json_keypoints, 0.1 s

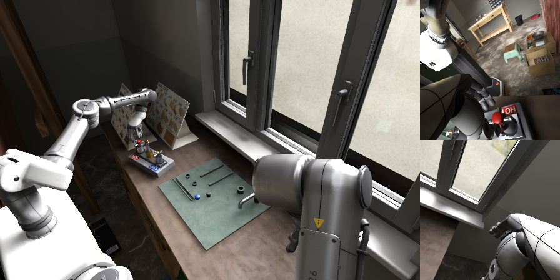R 455 -480 1224, 0 1 -100, 88 -48 0, 104, tips 9 -10 133, 25 112 135, 7 113 135, -11 113 131. L 581 562 930, 0 0 -100, 91 42 0, 35, tips 14 -25 134, 25 -76 136, 7 -77 135, -11 -43 71. Base. Camera 101 -566 1690, 55 61 -57, 71 -70 -5
{"right": {"points": [454.8, -480.3, 1344.2, 400.5, -450.2, 1224.4, 509.4, -509.0, 1224.1], "thumb": [8.8, -10.0, 133.1], "index": [24.9, 112.2, 134.9], "middle": [6.5, 112.7, 135.3], "ring": [-11.4, 113.1, 131.3]}, "left": {"points": [581.7, 562.5, 1049.9, 606.6, 573.9, 929.8, 556.3, 550.6, 929.9], "thumb": [14.4, -24.9, 134.0], "index": [25.4, -76.4, 135.5], "middle": [7.1, -76.7, 135.0], "ring": [-10.7, -43.4, 71.0]}, "base": [0.0, 0.0, 0.000]}

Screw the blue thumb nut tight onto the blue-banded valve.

{"right": {"points": [454.4, -481.2, 1344.0, 400.2, -450.9, 1224.2, 509.0, -509.7, 1223.9]}, "left": {"points": [582.4, 546.7, 1091.0, 607.2, 558.8, 970.9, 556.9, 533.8, 971.1], "thumb": [13.9, -25.1, 133.9], "index": [25.2, -76.4, 135.5], "middle": [7.3, -77.1, 135.0], "ring": [-10.7, -43.4, 71.1]}, "base": [-0.1, 0.0, 0.000]}
